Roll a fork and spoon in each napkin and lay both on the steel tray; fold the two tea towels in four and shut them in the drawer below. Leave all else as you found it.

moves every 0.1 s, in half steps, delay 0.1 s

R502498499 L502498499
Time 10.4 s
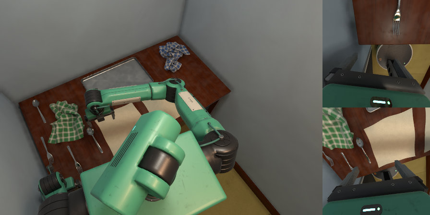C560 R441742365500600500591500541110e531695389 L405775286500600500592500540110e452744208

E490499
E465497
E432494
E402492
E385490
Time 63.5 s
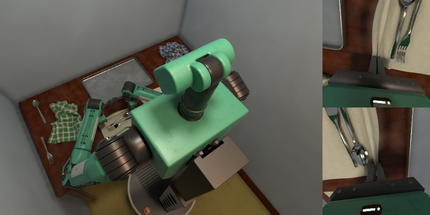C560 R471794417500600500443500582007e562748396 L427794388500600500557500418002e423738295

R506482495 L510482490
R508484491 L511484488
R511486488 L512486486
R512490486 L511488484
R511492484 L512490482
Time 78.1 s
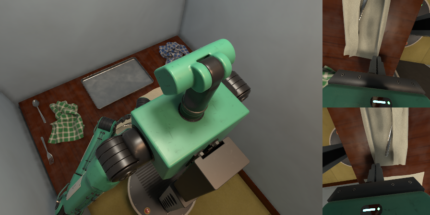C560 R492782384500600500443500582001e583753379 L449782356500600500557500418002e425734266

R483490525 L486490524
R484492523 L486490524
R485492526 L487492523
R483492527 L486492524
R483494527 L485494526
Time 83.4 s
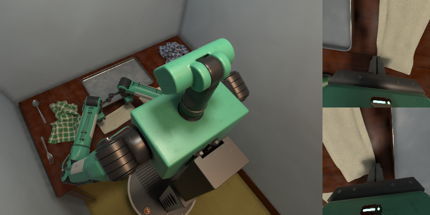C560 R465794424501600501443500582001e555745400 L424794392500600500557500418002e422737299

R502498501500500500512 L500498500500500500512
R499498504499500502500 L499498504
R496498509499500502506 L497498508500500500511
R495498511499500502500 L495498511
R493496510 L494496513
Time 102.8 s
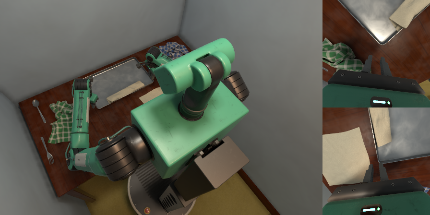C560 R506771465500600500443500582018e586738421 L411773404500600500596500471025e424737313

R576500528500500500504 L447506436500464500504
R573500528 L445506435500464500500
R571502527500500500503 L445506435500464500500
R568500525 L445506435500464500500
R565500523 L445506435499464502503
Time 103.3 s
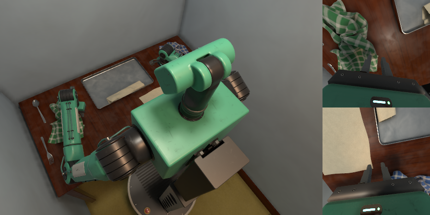C560 R527772473500600500443500582028e603735420 L395775386500600501600500507029e423738297

R561500520 L443506434499466502500
R557502520e534492497 L440508432499470502500e499500463
R552502519e529492496 L438510428498474503500
R549504517501500498503 L436510427497476505500
R549504517 L435512426497476505500
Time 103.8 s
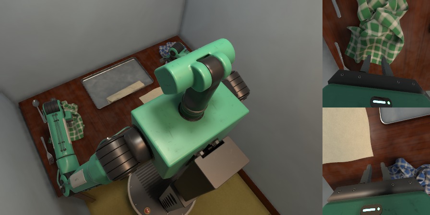C560 R540773479500600499443500582028e612733420 L381777370499600500595501532032e422737287

R547504516 L435516426497476505503
R546504515 L435516426498476506500
R547506516 L435520429498480506500
R549508517 L437526432497484505500
R544508513 L448530445497490505500
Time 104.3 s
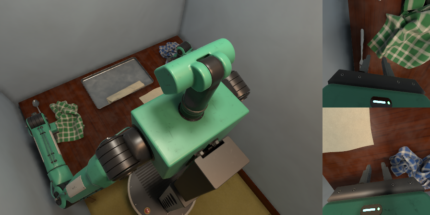C560 R553774483500600500443500582031e620729419 L363781351495600497586506551035e420734277

R534506511 L462528459
R522504508 L477520477
R511502502 L491508489
hold
hold
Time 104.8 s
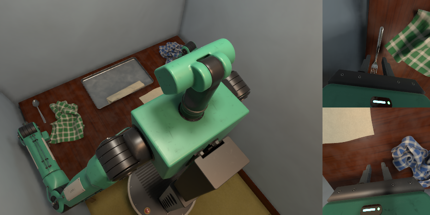C560 R560776486500600500443500582031e624727418 L354788342493600495583508555035e419733274

hold
hold
hold
R499498497
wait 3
L500508500500498500497
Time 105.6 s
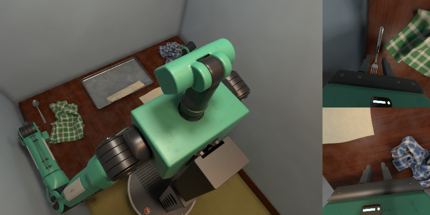C560 R560776486500600500443500582031e624727418 L355787342493600495583508555035e419733274

L500516500
L500520500
L498518499
L498518499
L500516500
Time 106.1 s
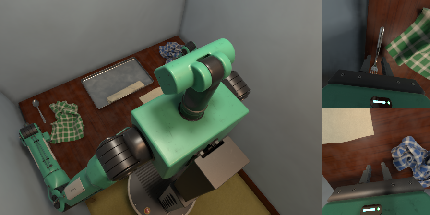C560 R560776486500600500443500582031e624727418 L354792342493600495583508556032e420734275

L500512500499500502497
hold
L501498498
hold
hold
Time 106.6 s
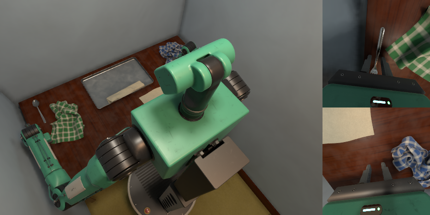C560 R560776486500600500443500582031e624727418 L354794343493600494583509555029e420734276

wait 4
L498498499
hold
L501498498
hold
hold
L501500498
L501502498
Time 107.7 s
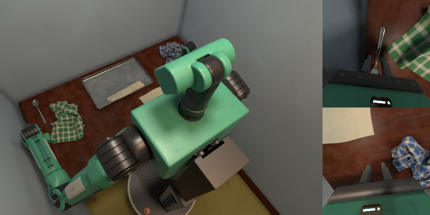C560 R560776486500600500443500582031e624727418 L354794342492600494583509555029e420734276

L501504498
hold
L500502500
L501498498
hold
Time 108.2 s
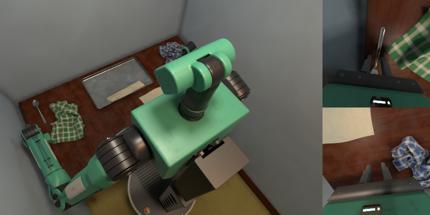C560 R560776486500600500443500582031e624727418 L354795342493600494583509555029e420734276

hold
hold
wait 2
L500498500500500500491
hold
hold
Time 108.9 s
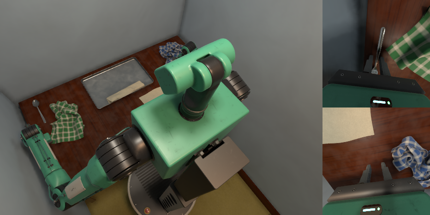C560 R560776486500600500443500582031e624727418 L354795342493600494583509555020e420734276

hold
L501498498502500501490
hold
hold
hold
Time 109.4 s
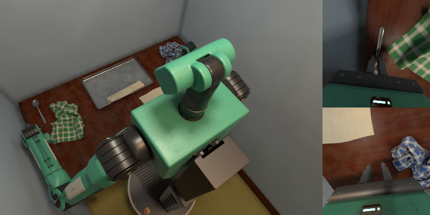C560 R560776486500600500443500582031e624727418 L354795342492600495583509556010e420734275

L501498498500500500490
hold
hold
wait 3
L507478500
L516456501499502497500
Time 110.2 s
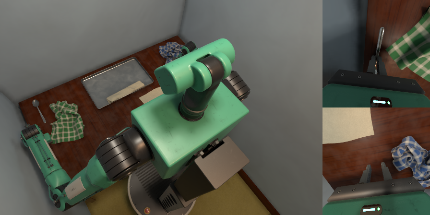C560 R560776486500600500443500582031e624727418 L354794342492600495583509556007e420734275

L530448506499506497500
L546456510499510497500
L565466511502514497500
L580476514502514497500
L594484516501514496500
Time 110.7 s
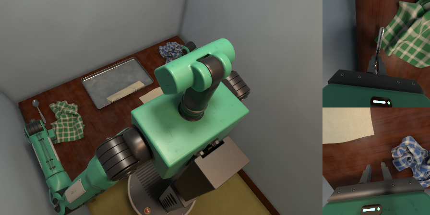C560 R560776486500600500443500582031e624727418 L367783345494600496588507548007e423734270

L600486520501514496500
L603488523501516496500
L604490525501516496500
L599494529502516497500
L593496530502518497500
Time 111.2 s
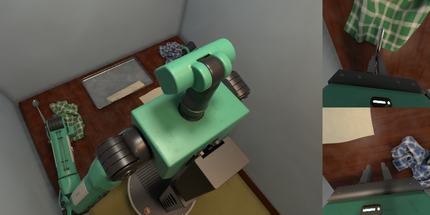C560 R560776486500600500443500582031e624727418 L391781351496600497593505536007e429737267

L589498532502520497500
L588498534502522497500
L587498536502522497500
L586496537501522496500e523520530
L586496537499522497500
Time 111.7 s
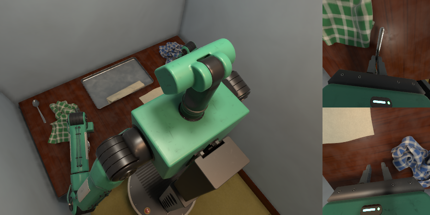C560 R560776486500600500443500582031e624727418 L414781361498600499598502518007e435741270

L586498540501522498500
L584498541501522498500
L581498541502522497500
L564498534501518498500
L545498523501512498500
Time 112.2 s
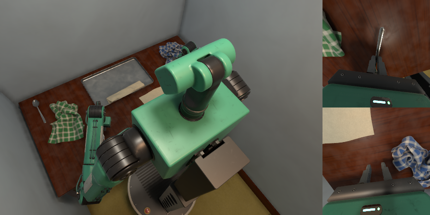C560 R560776486500600500443500582031e624727418 L436781372500600500600500498007e440746280

L524498511501506498500
hold
hold
hold
hold
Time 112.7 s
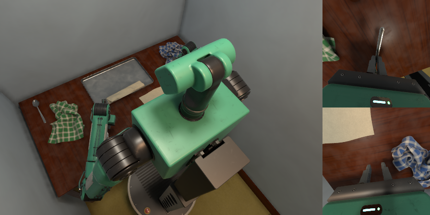C560 R560776486500600500443500582031e624727418 L440781374500600500600500494007e441747283

hold
L498500496
hold
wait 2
Le483494503
L501498498e451478500
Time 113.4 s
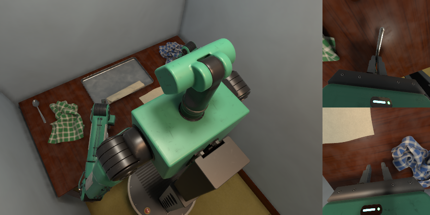C560 R560776486500600500443500582031e624728418 L440781374500600500600500494007e440746283

Le426464502
Le417458504
Le421456506
L501498498e424452511
Le428448513
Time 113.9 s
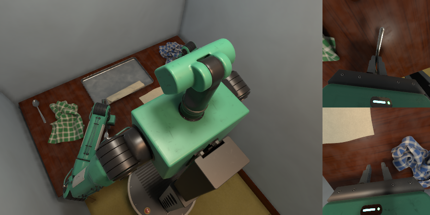C560 R560776486500600500443500582031e624727418 L440781374500600500600500495007e421736284

L502500497e433448517
L501500496499502497500e436448519
Le438446523
Le444446525
L501498498500500500500e449446528
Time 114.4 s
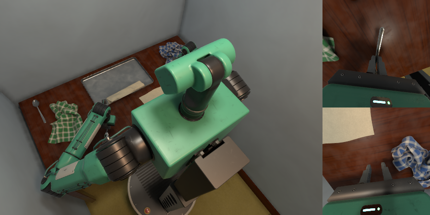C560 R560776486500600500443500582031e624728418 L440781374500600500600500494007e407725287

L504498498e455450530
L513498506500504500500e476472532
L529498518500510500500e498498538
L551498532500516500500
L568498542500520500500
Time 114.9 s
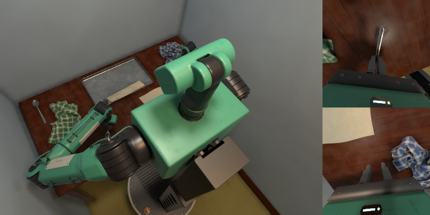C560 R560776486500600500443500582031e624727418 L442781376500600500600500491007e399716295

L574498548500522500500
L574498548500522500500
L572498547503522499500
L572498547503522499500
L575498547500522500500
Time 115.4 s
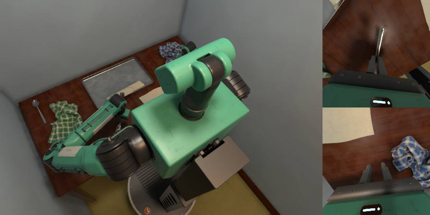C560 R560776486500600500443500582031e624727418 L462781390500600500596500471007e409724317

L574498548500522500500
L574498548502524501500
L570500546503522499500
L573500546501522498500
L572500547500522500500e549498573
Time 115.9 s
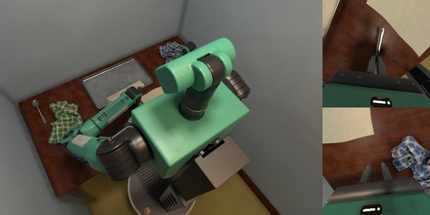C560 R560776486500600500443500582031e624727418 L480782402500600500589500453007e419727332

L572500547500522500500e552494572
L572500547500522500500
L574500548503522499500
L575502549503520499500
L574504551502520501500
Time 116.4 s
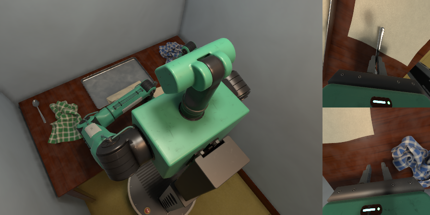C560 R560776486500600500443500582031e624728418 L499783415500600500577500437007e434726349

L575504554500520500500
L571506552501520498500
L568510549501520498500
L564518544502518501500
L558524540502516501500
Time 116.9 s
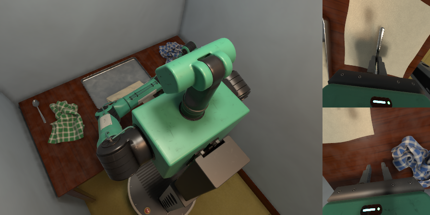C560 R560776486500600500443500582031e624728418 L518785429500600499565499424007e453723363

L543528530503512499500
L526528518501508498500
L512520508
hold
hold
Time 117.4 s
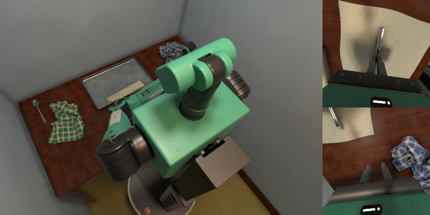C560 R560776486500600500443500582031e624728418 L528792437500600500557499418007e467721368

hold
hold
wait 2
L501496498
hold
hold
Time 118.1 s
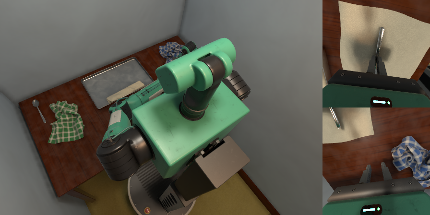C560 R560776486500600500443500582031e624728418 L528792437500600500557500418007e467721368

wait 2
L499500497
L499502497
L499504497
L499504497e503492507
L499504497e500488510
L499504497e500490510
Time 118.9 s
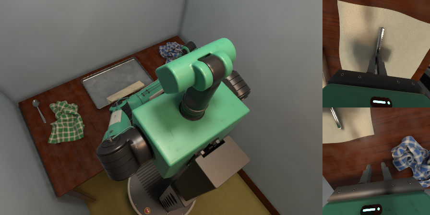C560 R560776486500600500443500582031e624728418 L528793437500600500557500418007e467721368

L498504496
L498504496
L499504497e504492505
L499504497e504490508
L501502498e505494506
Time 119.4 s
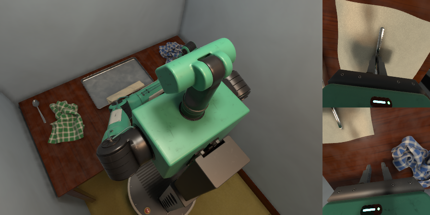C560 R560776486500600500443500582031e624727418 L528795436500600500557500418007e467720370

L499504497e505498503
L499504497e503494507
L499498497e504500501
hold
hold
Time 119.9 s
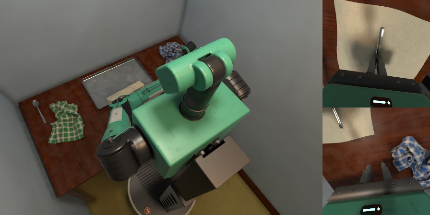C560 R560776486500600500443500582031e624727418 L528796437500600500557500418007e467719370

hold
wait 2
L498498496500500500510
L498498496500502500503
L498498499500502500512
L500496500
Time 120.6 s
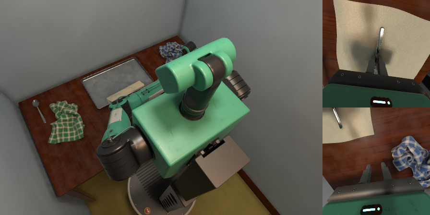C560 R560776486500600500443500582031e624727418 L528796437500600500557500418016e467719370

L499494497
hold
L499496497
R499498497
hold
L499496497502498501503
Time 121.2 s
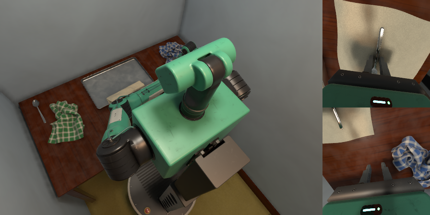C560 R560776486500600500443500582031e624727418 L528795437500600500557500417020e467719370

L498482496
L496464495500498500500
L492452494500494500500
L487448491500488500504
L471456490500484500500
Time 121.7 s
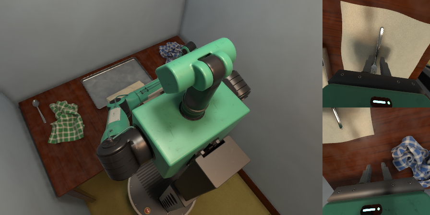C560 R560776486500600500443500582031e624727418 L527789436500600500559500419023e464718371

L451468486500482500500
L430476481500480500500
L417478479500480500504e427498476
L407482477500480500500
L399484477500480500500
